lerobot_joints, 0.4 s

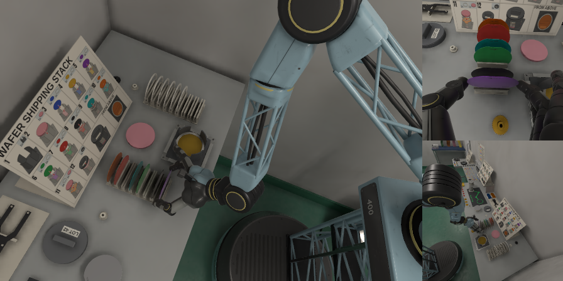R joints 38 66 24 133 7 -61 61, 628 -137 82, 68 -18 -71, -25 -97 1, 97, tips 0 -61 176, 30 114 165, 0 59 178, -30 92 177. Torso joints 747. Camera 640 159 1008, -13 -45 -88, -98 -9 19
{"j1.pos": 38.2, "j2.pos": 66.5, "j3.pos": 23.8, "j4.pos": 132.5, "j5.pos": 7.5, "j6.pos": -60.9, "j7.pos": 61.3, "grip.pos": 63, "thumb_x.pos": 0.0, "thumb_y.pos": -60.8, "thumb_z.pos": 175.8, "index_x.pos": 30.3, "index_y.pos": 114.5, "index_z.pos": 164.9, "middle_x.pos": 0.0, "middle_y.pos": 59.0, "middle_z.pos": 177.8, "ring_x.pos": -30.3, "ring_y.pos": 91.7, "ring_z.pos": 177.3, "t1.pos": 747.0}

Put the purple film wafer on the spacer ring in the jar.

{"j1.pos": 37.6, "j2.pos": 57.1, "j3.pos": 23.9, "j4.pos": 136.7, "j5.pos": 9.3, "j6.pos": -56.0, "j7.pos": 57.5, "grip.pos": 54, "thumb_x.pos": 0.0, "thumb_y.pos": -58.5, "thumb_z.pos": 175.9, "index_x.pos": 30.3, "index_y.pos": 114.3, "index_z.pos": 165.1, "middle_x.pos": 0.0, "middle_y.pos": 56.7, "middle_z.pos": 177.9, "ring_x.pos": -30.3, "ring_y.pos": 91.8, "ring_z.pos": 177.2, "t1.pos": 746.9}
